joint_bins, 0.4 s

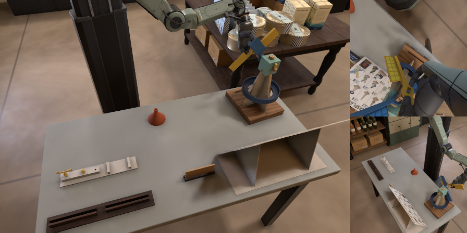R joints -78 37 63 -52 -94 -97, 426 551 262, 98 -17 -2, -1 3 -100, 15, tips 23 33 129, 24 79 131, 8 54 76, -13 52 68. Torso joints 714. Camera 1079 -274 876, -58 35 -74, 51 86 0

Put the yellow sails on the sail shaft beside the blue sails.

133 130 125 129 132 124 0 128 128 128 128 128 128 128 128 128 128 128 128 128
